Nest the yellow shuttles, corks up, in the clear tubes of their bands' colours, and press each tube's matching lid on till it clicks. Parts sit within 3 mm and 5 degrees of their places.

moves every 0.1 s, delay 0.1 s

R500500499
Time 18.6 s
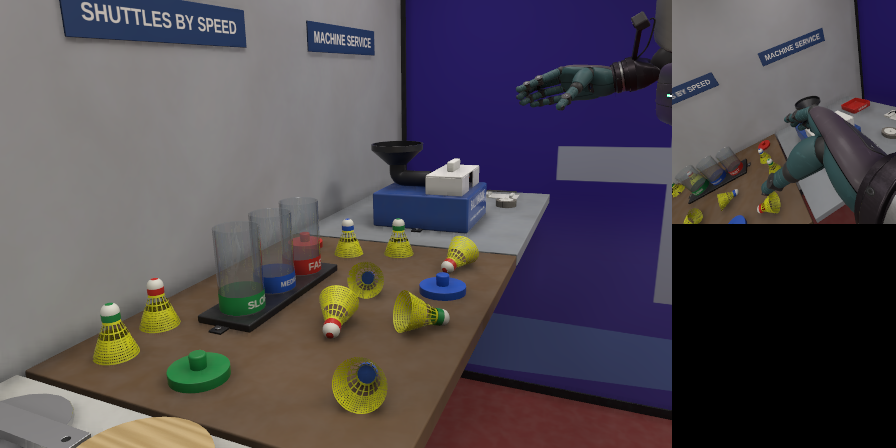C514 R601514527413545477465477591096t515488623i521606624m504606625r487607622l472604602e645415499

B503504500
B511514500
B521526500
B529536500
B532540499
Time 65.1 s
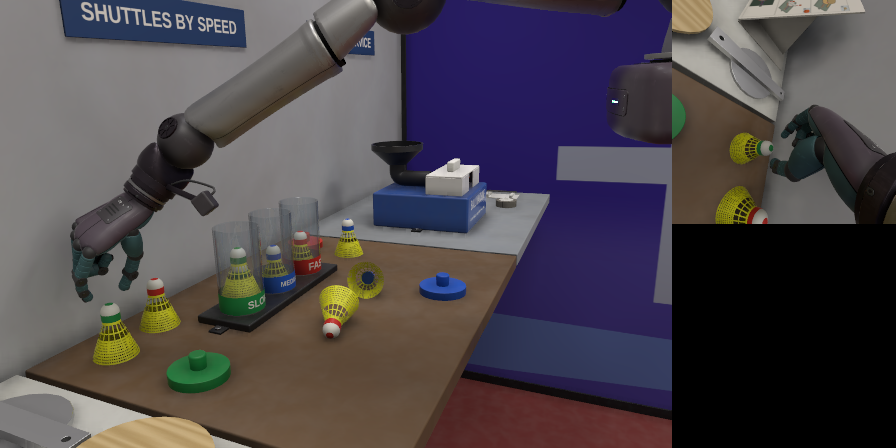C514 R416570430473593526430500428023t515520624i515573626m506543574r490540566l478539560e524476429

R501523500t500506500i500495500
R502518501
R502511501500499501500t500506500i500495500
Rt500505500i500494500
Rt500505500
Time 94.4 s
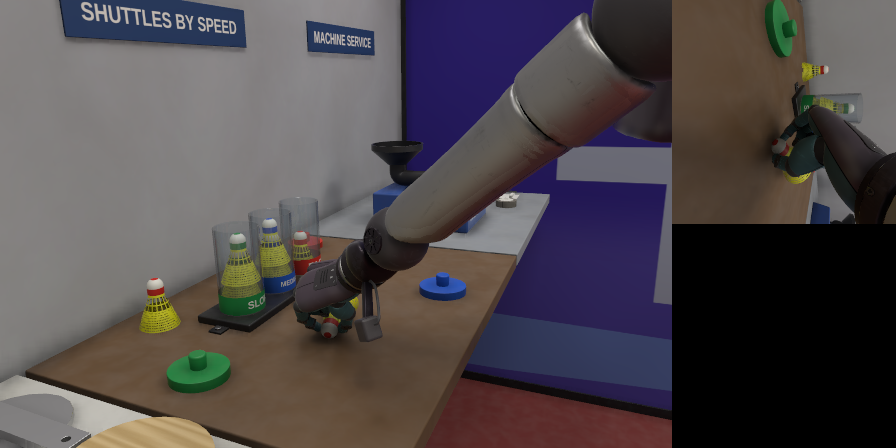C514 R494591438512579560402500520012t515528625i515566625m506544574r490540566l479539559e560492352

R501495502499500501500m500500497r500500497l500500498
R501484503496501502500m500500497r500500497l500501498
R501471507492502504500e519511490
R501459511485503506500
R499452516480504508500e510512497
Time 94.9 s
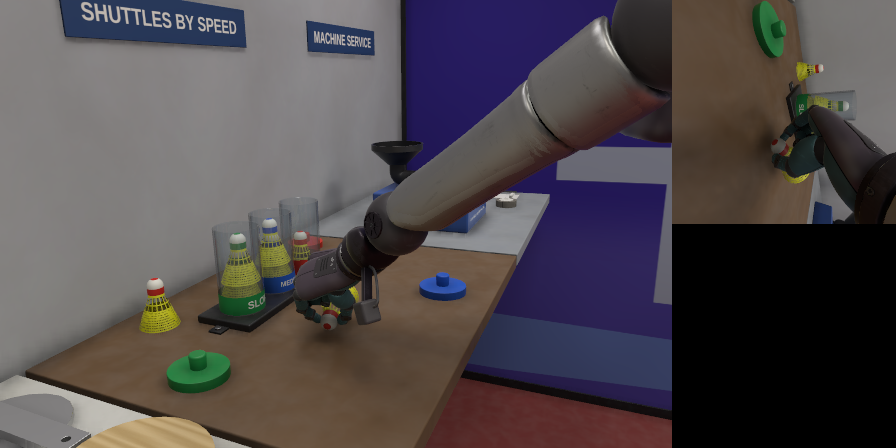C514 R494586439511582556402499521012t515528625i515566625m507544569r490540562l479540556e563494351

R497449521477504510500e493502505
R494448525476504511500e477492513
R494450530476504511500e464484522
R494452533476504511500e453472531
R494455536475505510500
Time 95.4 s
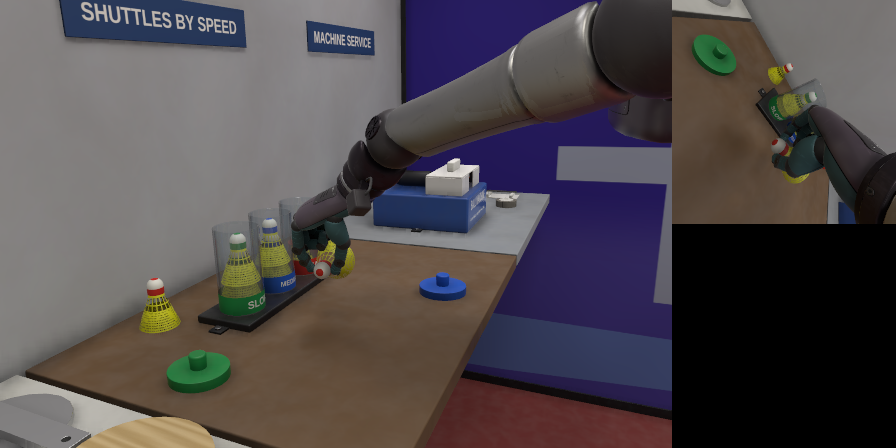C514 R492568447503596528404495528012t515528625i515566625m507544569r490540561l479540556e561495353

R493457539475505510500
R493459542475505510500
R493461544475505511500
R493463545475505511500
R493465547476505511500e460472573
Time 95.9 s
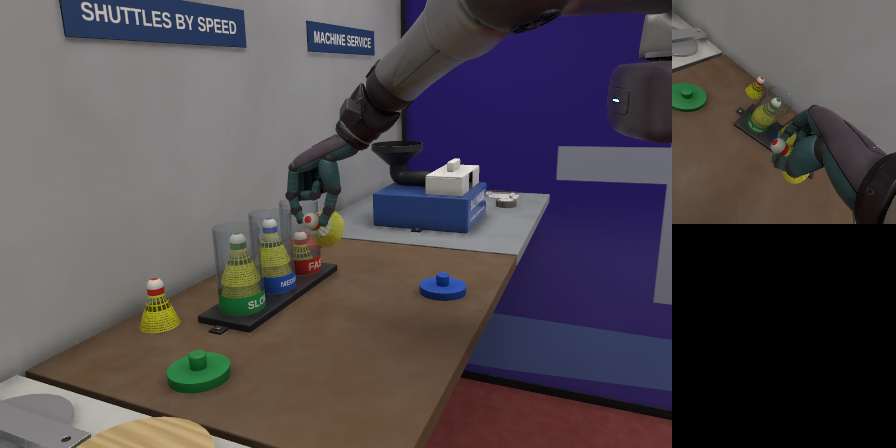C514 R488552460491599495407493536012t515528625i515566625m507544569r490540561l479540556e540481371

R493467548476505511500
R493470549476505510500
R492473550475505510500
R492475551475505510500e485484583
R491478552475505511500
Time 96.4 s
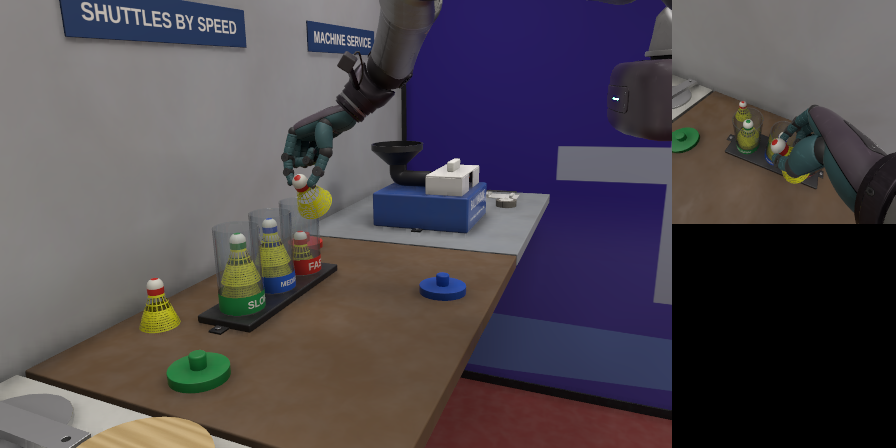C514 R484540478476590464411494545012t515528625i515566625m507544569r490540561l479540556e526470400

R491482553476505511500
R491488554476505511500
R492495552478504510500e508504579
R493503545481504508500e510511567
R495507534486503506500e509516548
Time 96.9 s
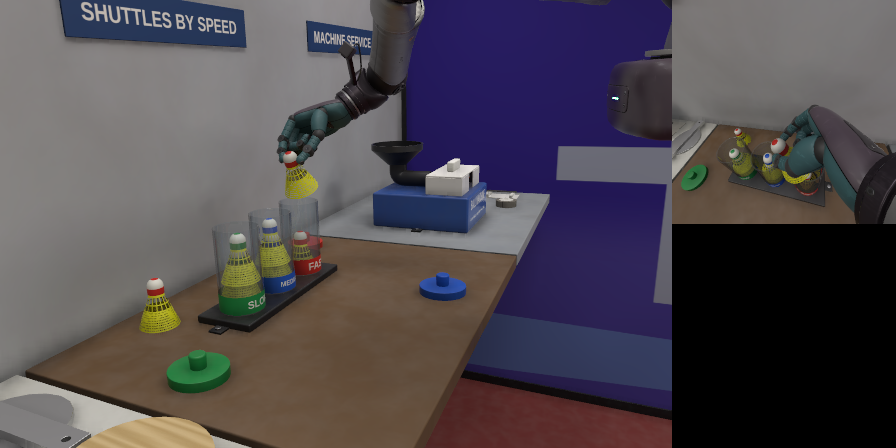C514 R479534497463570440414498551012t515528625i515566625m507544569r490540561l479540556e524466432

R497506520e506512528
Re503507513
hold
hold
R501500500
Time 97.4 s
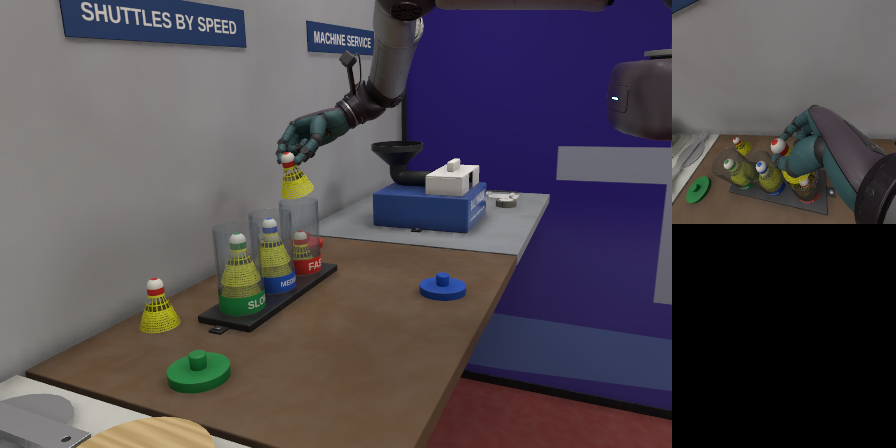C514 R478536504459563434415500553012t515528625i515566625m507544569r490540561l479540556e527470445

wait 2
R502506499501500501500
R503512499502499501500
R503518499
R502520499
R501522499
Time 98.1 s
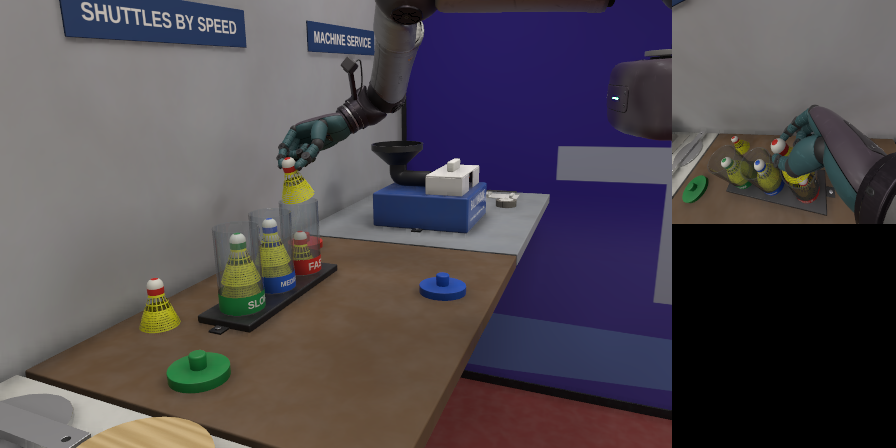C514 R478539504458563435415499553012t515528625i515566625m507544569r490540561l479540556e527472445

R501522500
R503520503502500499500
R506517506504500498500e501513501
R507515509508500495500
R507514510511500493500
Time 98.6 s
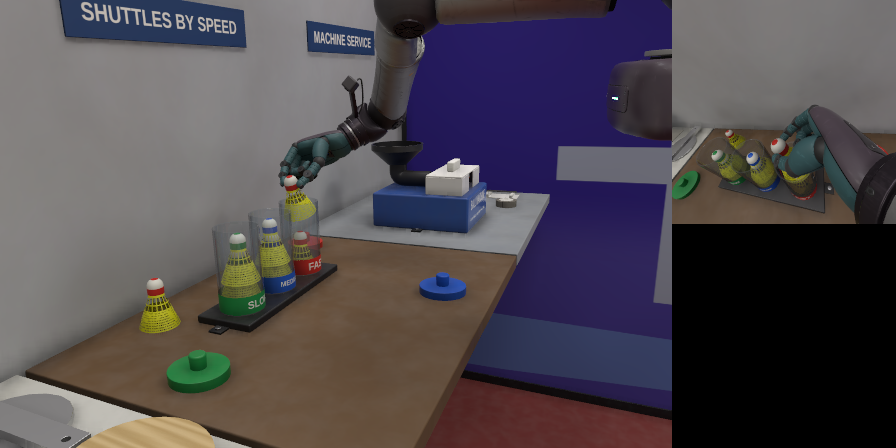C514 R479547504459565436415498552012t515528625i515566625m507544569r490540561l479540556e527476447

R506512507513500492500t501505499i500496499m500500499r500501499l500500499
R504511504512500493500t501503499
R502508502509500495500t500500499i500499500r499500500l501500500
R501506500t499497500i500502500m500500501r500499501l500500501
Rt499495500i500505500
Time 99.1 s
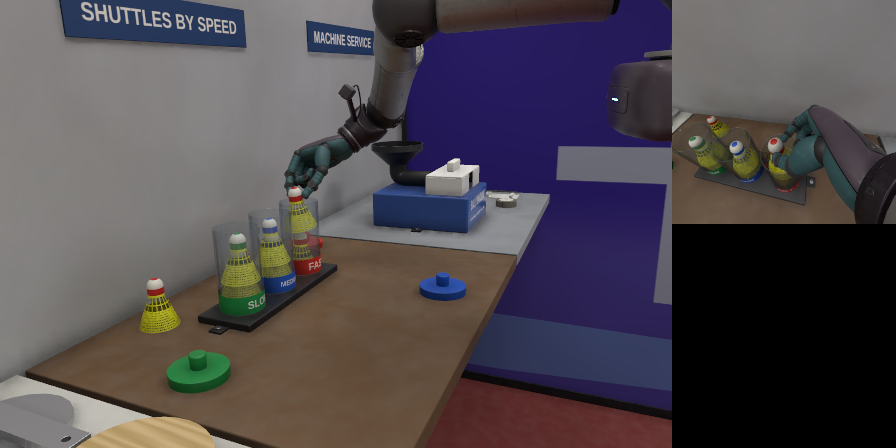C514 R480553507465577446415498552010t516530624i515565625m507544568r490541561l479540555e526479443

Rt500496501i500504500
R501500500m500500502r500500502l500500501
Rl501499502
Rm500499503r500500502l501499503
Rm500500502r500500502l500500502
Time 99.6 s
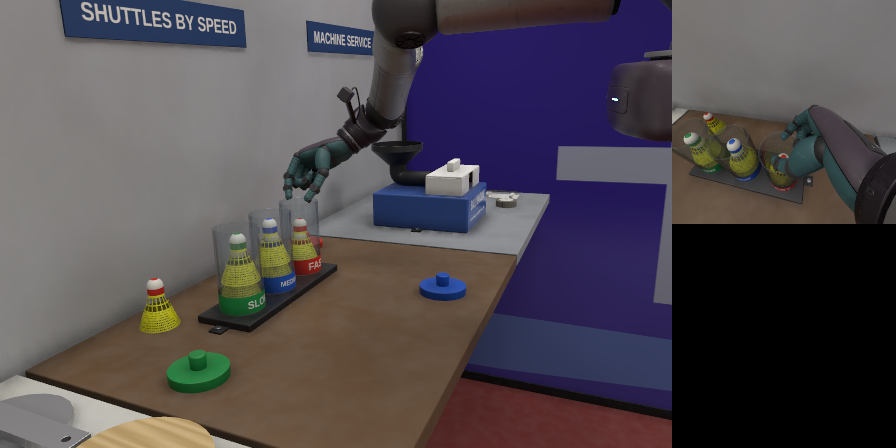C514 R480554507466578448415498552017t515525625i515569625m507544571r490540563l479539557e526479443

R501497500m500500502r500500502
R499488498m499500502l500500501e499496496
R495477494501499500500e497490490
R485473484507495499500m500500501e494489476
R474475474513491498500t500496499i500504500
R466480466518487498500
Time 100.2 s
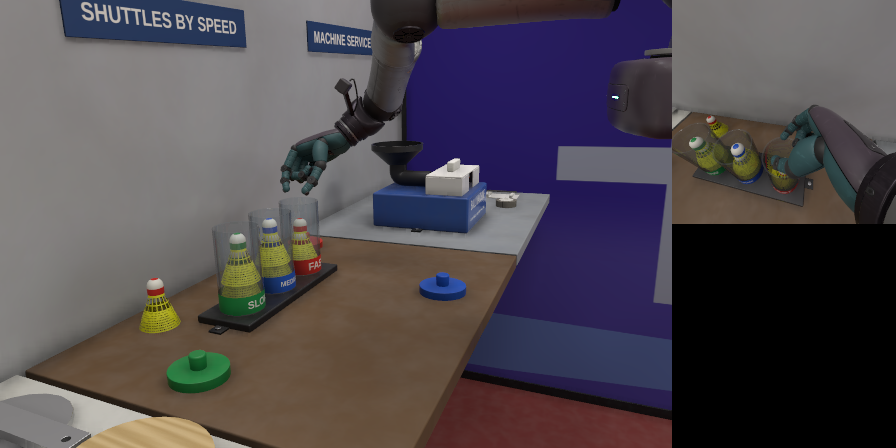C514 R479549506467579449414497551016t515525625i515569625m506543574r490540566l478539559e525477440

R461485462520485498500
R460492460520485498500t500498500
R459496460521485497500e498508457
R459500460521485497500e500512458
R460503459521485497500e501515461
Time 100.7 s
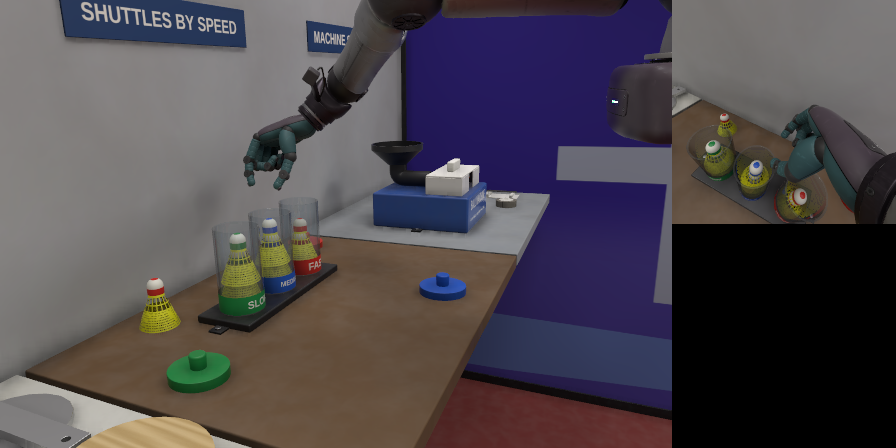C514 R465544493478591465406490533023t515520624i515573625m506543574r490540566l478539560e523475423

R460507459521485498500e503515463
R460509460521484498500e504516468
R461513461521484498500e505520472
R462516461521484498500e506522475
R463520462521485498500
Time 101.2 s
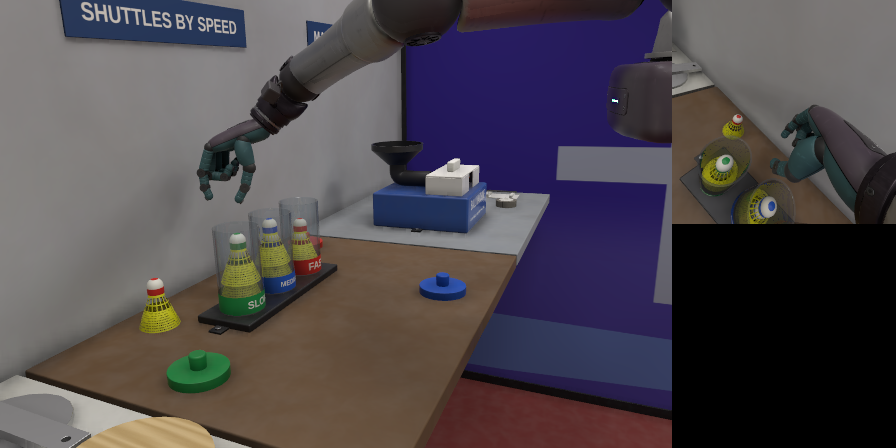C514 R449547478486598489401487509023t515520624i515573625m506543574r490540566l478539560e525481409

R464522463521485498500
R466526464521485498500
R467529465521485498500
R469532466521485498500e506528495
R471534468520485498500e507530500
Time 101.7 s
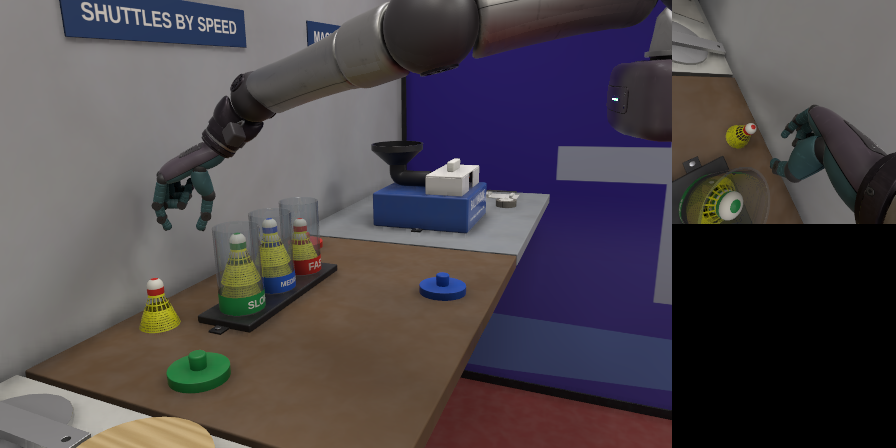C514 R435557464489598515402492485023t515520624i515573625m506543574r490540566l478539560e527490402

R476532473517487498500
R481527479513490499500
R489518487508494500500
R495510493
hold
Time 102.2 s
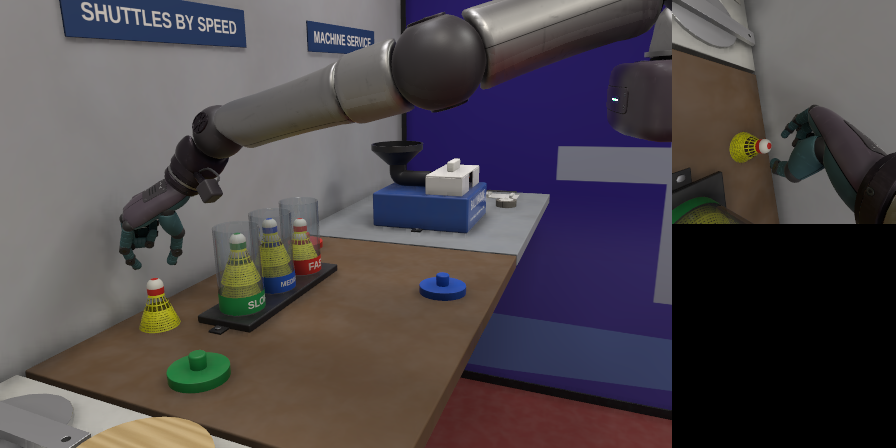C514 R425568455488593534405499468023t515520624i515573625m506543574r490540566l478539560e529499403

hold
hold
R501499501500500500500
hold
hold
R502507502
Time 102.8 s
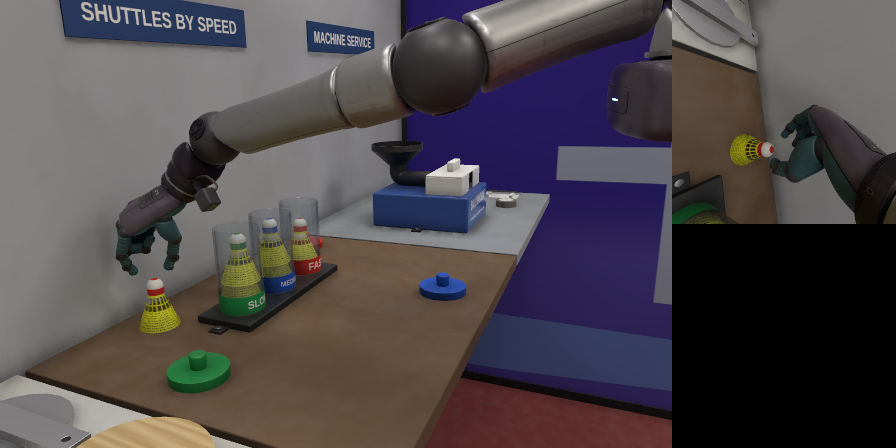C514 R424569454487593535406500467023t515520624i515573625m506543574r490540566l478539560e529499403

R502515502
R502522503
R502523502t500505500i500496500
R501518501
R502512501i500496500
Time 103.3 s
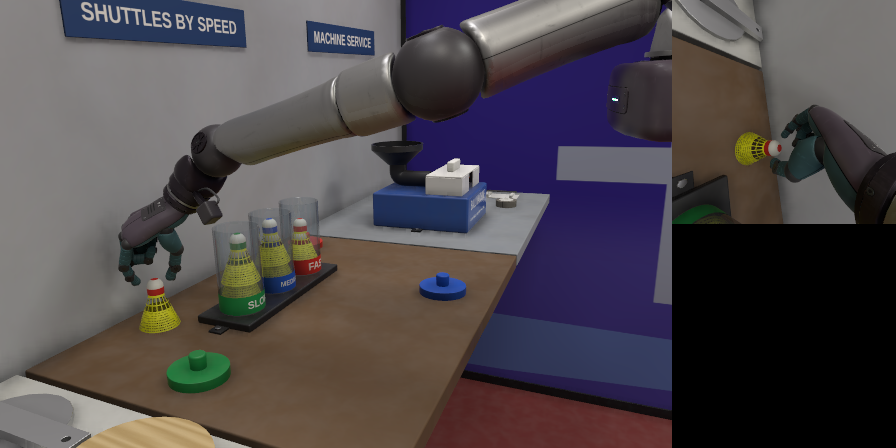C514 R424575455488593535406500467022t515521624i515572625m506543574r490540566l478539560e529502406

Rt500503500i500496500
Rt500503500i500496500
Rt500503500i500496500
R501499500t500503500i500496500
Rt500499500i499500500
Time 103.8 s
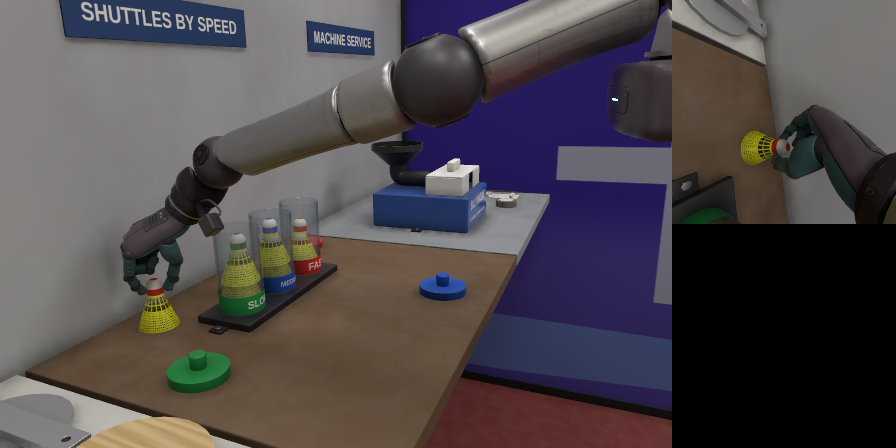C514 R424578455487593535406500467013t515527624i516566625m507543574r490540566l478539560e530503407

Rt500503499i500496499m500500499r500500499l501500499
R501497500500501500500m500500497r500500498l501500498
R502485501499503500500t500505499r500500497l500500497e500497494
R503470502499505500500m500500497r500500497e499491487
R505451504497509500500m500500497l500501498e498481480
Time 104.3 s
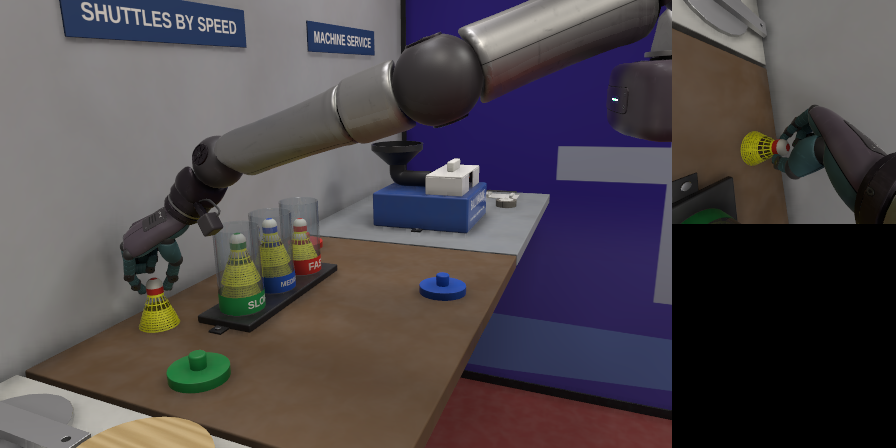C514 R424578455488593535405500468012t515527624i515565625m507543572r490540564l479539558e530503407

R508438508495513500500r500501498e497473478
R514430513494516501500e497466475
R520429519493518501500e497465478
R527432526493519501500e498465481
R533437532493519501500e499470486
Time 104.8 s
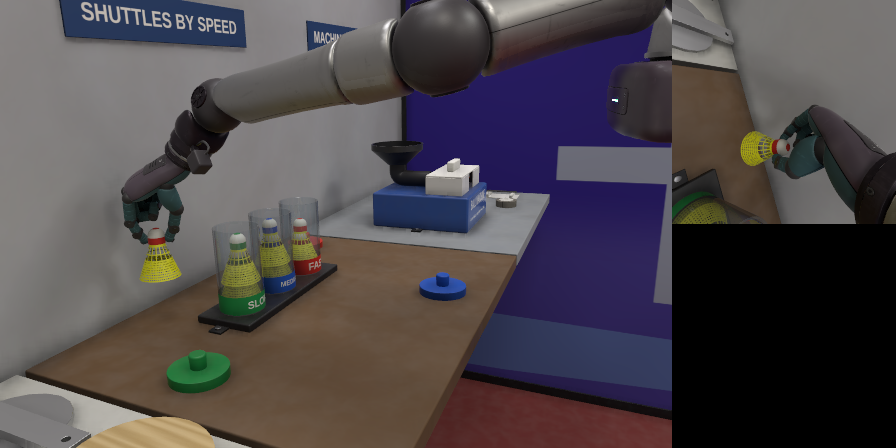C514 R428556458493595531401498484012t515528624i515565625m507543569r490541561l479540556e529493398

R540445538493519500500
R545453543493519500500
R550463547493519500500e498478500
R553471550493519501500e497483505
R555479552494519501500e496485509
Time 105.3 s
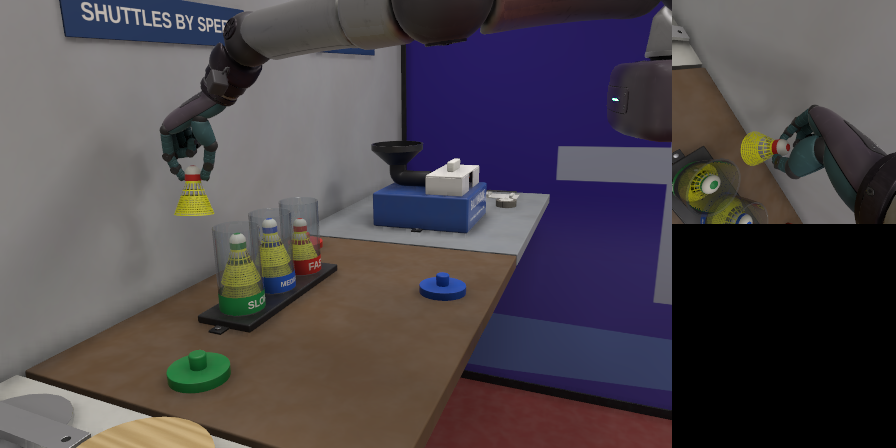C514 R442535472499597523401496510012t515528624i515565625m507543569r490541561l479540556e528481394

R557486554493519501500e495489515
R558493554493519500500e494491520
R558499554493518500500e494495523
R557506554493518500500e494497526
R555510552494518501500e494498528
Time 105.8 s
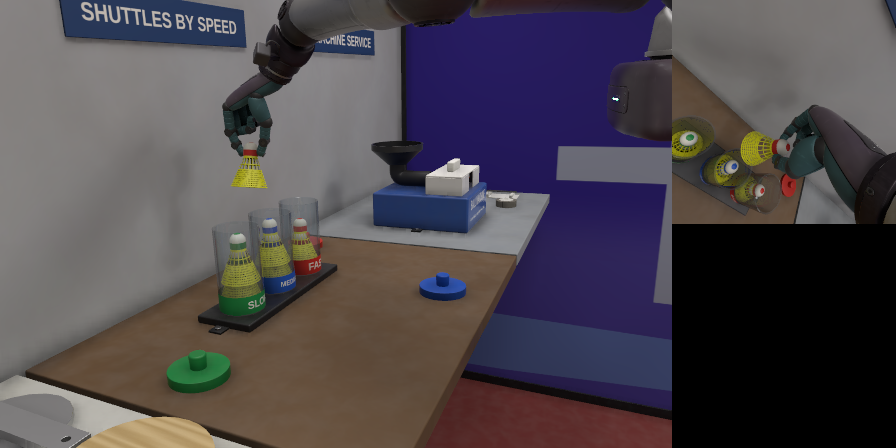C514 R464529493503599514406497535012t515528624i515565625m507543569r490541561l479540556e526477399

R548513545495515501500e495500527
R538515536496512500500e496503524
R525511522e498505515
R514507512
hold
